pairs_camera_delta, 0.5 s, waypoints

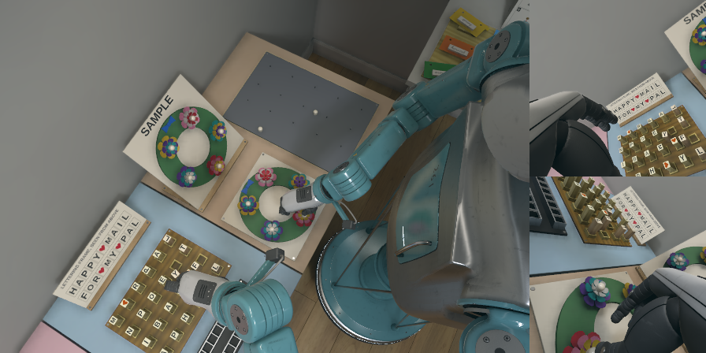R 79 90 1067, 2 35 94, -100 1 2, 16, tips 15 25 124, 15 69 126, 6 44 74. L -100 208 766, 2 34 94, 97 23 -11, 96, tips 15 12 123, 21 -106 124, 4 -106 125. Base. Camera 1092, -2 -34 -94

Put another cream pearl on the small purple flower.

R: position x=-13 y=-35 z=+6 rotation rx=+0.0 ry=+0.5 rz=+1.3 grip=-12 thumb thumb_x=+0 thumb_y=+5 thumb_z=-1 index index_x=+1 index_y=-8 index_z=-2 middle middle_x=+0 middle_y=+0 middle_z=-1 | L: position x=+0 y=+0 z=+0
